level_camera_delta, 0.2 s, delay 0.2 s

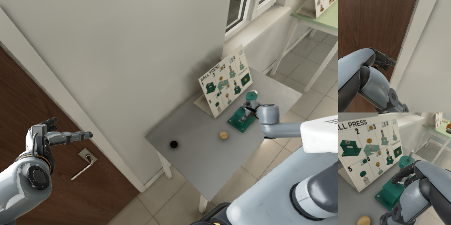R 290 851 559, -36 92 12, 48 7 88, 45, tips 17 4 124, 27 88 125, 6 44 75, -13 40 67. L -307 420 257, 29 66 69, 94 -5 -35, 96, tips 17 13 122, 29 -106 123, 6 -107 125, -18 -107 121. Camera 1102, -8 82 57, 99 10 0

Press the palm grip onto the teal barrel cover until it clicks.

R489598493507491524502t500499500i500502500m500500501r500500500 L500500502t500500500i500500500m500500500
